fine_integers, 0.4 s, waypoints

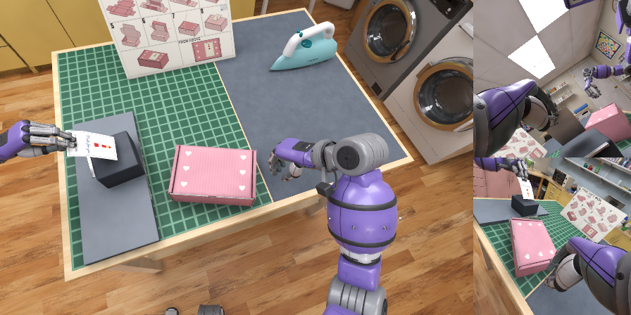R 483 -277 150, -13 5 -99, 71 70 -6, 10, tips 15 34 125, 21 59 125, 4 59 125, -13 60 122. L 529 236 176, 28 -82 -50, -16 47 -87, 0, tips 15 -41 124, 24 -53 125, 7 -52 125, -10 -42 56. Base. Camera 246 -136 719, 44 -5 -90, 2 -100 6
48273,-27677,14995,-11580,-27723,47,1006,1485,3416,12458,2111,5939,12508,408,5907,12534,-1273,5977,12181,52857,23610,17586,-4210,25549,-14765,0,1539,-4102,12360,2362,-5283,12452,654,-5207,12455,-1014,-4241,5631,0,0,0

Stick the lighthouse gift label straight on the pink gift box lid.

48333,-27746,14937,-11575,-27715,59,968,1484,3419,12461,2110,5862,12549,410,5901,12536,-1275,5971,12183,52906,23545,17565,-4218,25556,-14753,0,1629,-4863,12100,2224,-4963,12301,599,-4726,12213,-1012,-4244,5624,-139,2134,-644
